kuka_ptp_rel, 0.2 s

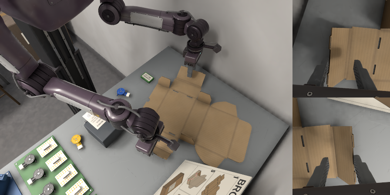R joints -1 -4 -6 91 -4 -84 8, 467 -143 65, 10 8 -99, 3 -100 -8, 45. L joints -2 -5 16 94 -25 -85 12, 452 254 66, 11 -8 -99, 4 -100 8, 45. Torso joints 887. Base. Camera 567 -350 749, -28 46 -84, 87 49 -2

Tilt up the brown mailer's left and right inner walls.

R: PTP_REL {A1 -0.02, A2 -0.02, A3 0.04, A4 0.22, A5 -0.01, A6 -0.22, A7 -0.03}
R: GRIP(43.5)
L: PTP_REL {A1 0.11, A2 -0.03, A3 0.17, A4 -0.02, A5 -0.04, A6 -0.10, A7 -0.11}
L: GRIP(44.1)
